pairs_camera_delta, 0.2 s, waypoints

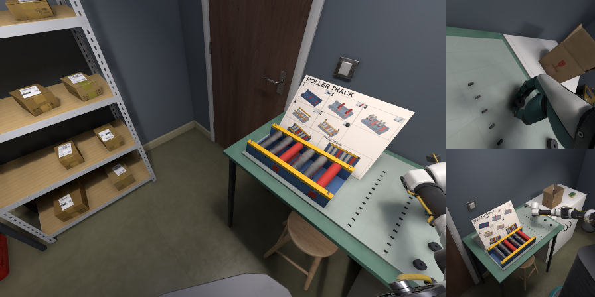R 738 227 652, 0 71 71, 95 22 -22, 21, tips 15 29 124, 23 65 125, 6 65 125, -10 41 63, -21 39 57. Base. Camera 653, 0 -71 -71

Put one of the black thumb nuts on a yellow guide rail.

position x=-9 y=-20 z=-12 rotation rx=-1.3 ry=-1.8 rz=-0.7 grip=-15 thumb thumb_x=+1 thumb_y=+13 thumb_z=-4 index index_x=-1 index_y=-9 index_z=-2 middle middle_x=+0 middle_y=-8 middle_z=-3 ring ring_x=+0 ring_y=+0 ring_z=-3 little little_x=+1 little_y=+1 little_z=-2
